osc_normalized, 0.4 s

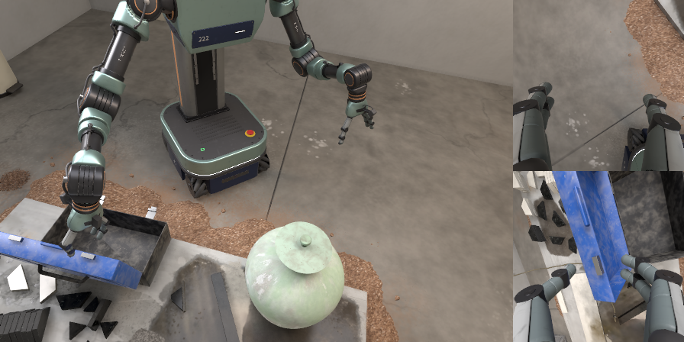R 500 -610 423, -1 -32 -95, -53 81 -27, 65, tips 0 -42 146, 12 40 146, -12 40 147. L 498 379 434, 22 15 -96, 5 -99 -14, 126, tips 0 75 145, 12 -74 147, -12 -74 147. Camera 1087 -469 1226, -55 38 -74, 50 86 6

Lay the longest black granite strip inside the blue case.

[0.356, 0.464, -0.062, 0.179, -0.300, -0.289, -0.02, 0.000, 0.000, 0.000, 0.000, 0.000, 0.000, 0.000, 0.000, 0.000, 0.000, 0.000, 0.000, 0.000, 0.000, 0.000, -1.00, 0.000, 0.000, 0.000, 0.000, 0.000, 0.000, 0.000, 0.000, 0.000]
